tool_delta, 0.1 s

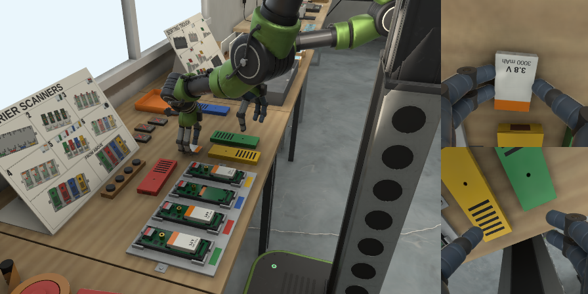R 96 517 1013, 0 100 0, 62 0 78, 66, tips 0 -42 146, 12 40 147, -12 41 147. L -97 606 1012, 0 100 0, 39 0 92, 36, tips 0 26 145, 12 -27 146, -12 -27 146. Base. Camera 623, 0 52 86, 100 0 0

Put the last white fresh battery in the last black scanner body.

R500500500500500500501t500500500i500500500m500500500 L500500488500500501485t500495499i500506499m500504499 B500500500
